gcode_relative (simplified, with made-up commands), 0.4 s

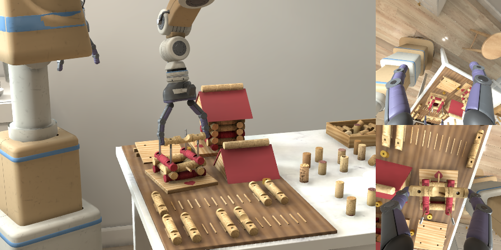R 337 -220 143, -5 -24 -97, -98 22 0, 113, tips 0 -65 147, 0 65 147. L 299 302 270, 0 0 -100, 98 18 0, 126, tips 0 75 146, 0 -74 147. Base. Camera -611 -1517 658, 57 77 -29, 80 -60 -1

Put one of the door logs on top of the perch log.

T1 G91 G1 X0.4 Y-0.4 Z-33.8 A0.0 B0.0 C0.0 S98.0
